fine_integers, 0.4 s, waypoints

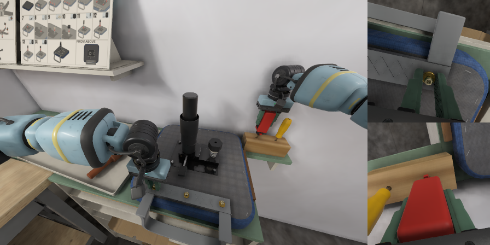R 645 -369 164, 1 2 -100, 24 97 2, 42. L 399 98 81, 0 0 -100, 23 97 0, 17. Base. Head 0 35. Camera 185 0 486, 82 0 -57, 0 -100 0
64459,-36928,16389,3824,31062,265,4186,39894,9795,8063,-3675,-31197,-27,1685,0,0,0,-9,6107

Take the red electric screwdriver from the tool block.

64475,-36967,20934,3846,31054,169,3175,39810,9884,9086,-3624,-31097,-87,3284,-58,27,3,-5,6107
